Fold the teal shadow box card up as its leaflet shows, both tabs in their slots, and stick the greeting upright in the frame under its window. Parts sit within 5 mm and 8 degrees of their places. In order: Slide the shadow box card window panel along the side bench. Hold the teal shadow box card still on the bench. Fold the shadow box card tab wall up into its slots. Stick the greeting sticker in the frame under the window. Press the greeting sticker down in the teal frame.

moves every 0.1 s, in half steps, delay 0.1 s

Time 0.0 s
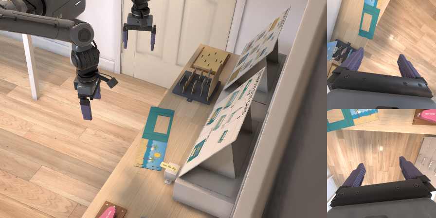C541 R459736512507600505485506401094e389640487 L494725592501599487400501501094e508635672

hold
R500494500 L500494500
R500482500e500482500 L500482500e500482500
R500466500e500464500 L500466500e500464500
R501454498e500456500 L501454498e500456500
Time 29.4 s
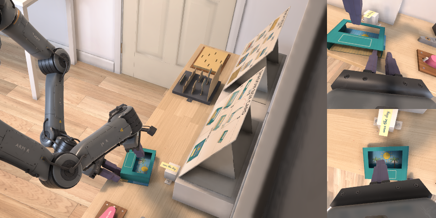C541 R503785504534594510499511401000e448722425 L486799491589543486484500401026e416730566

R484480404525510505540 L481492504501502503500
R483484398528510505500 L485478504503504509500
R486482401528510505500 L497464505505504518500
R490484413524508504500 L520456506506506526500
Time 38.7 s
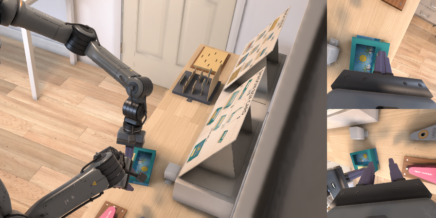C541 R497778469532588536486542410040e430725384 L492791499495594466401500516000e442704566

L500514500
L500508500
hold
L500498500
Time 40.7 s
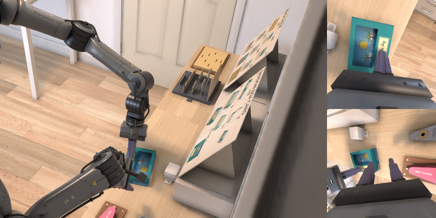C541 R497778469532588536486542410040e430724384 L494793510495594466401500516000e440703572

L498500499
L498494499500498500500
L493482500500492500500
L487472501500484500540
L478466504500472500540e469514545
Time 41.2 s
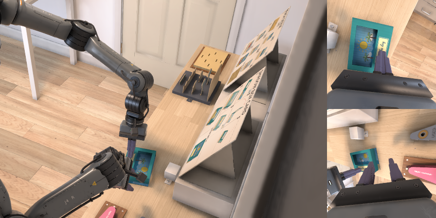C541 R498778468532588536486542410040e430725384 L493790510496594466401500511000e438703576

L469462506500462500540
L462460506500456500540
L461460504500454500538
L465466505500458500500
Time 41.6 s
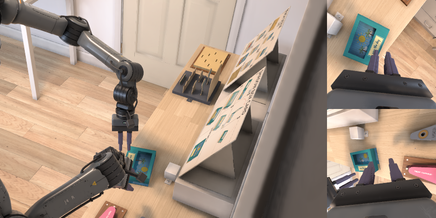C541 R497778469532588536486542410040e430725384 L486782511507594467402500481034e429707587

L469472506500462500500
L478480504499472502500
L487488501499484502500
L496494499
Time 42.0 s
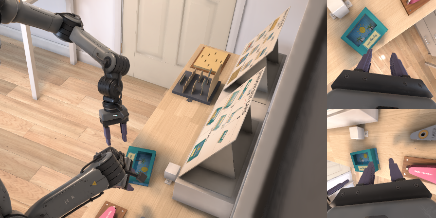C541 R497778469532588536486542410040e430725384 L480776512515594469410500457050e425707592

hold
L500500500500500500500
hold
hold
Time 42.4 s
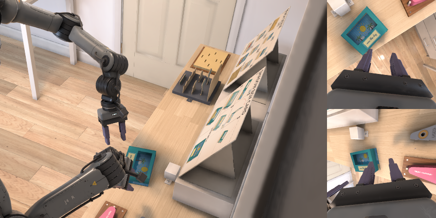C541 R497778469532588536486542410040e430725384 L479775512515594469410500456050e425707592

hold
hold
hold
hold
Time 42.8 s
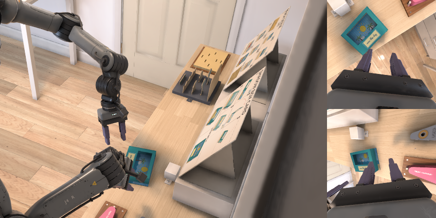C541 R497778469532588536486542410040e430725384 L479775512515594469410500456050e425707592

hold
hold
hold
hold
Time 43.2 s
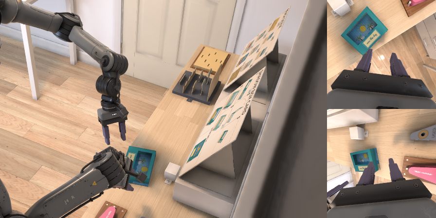C541 R497778469532588536486542410040e430725384 L479775512515594469410500456050e425707592

done
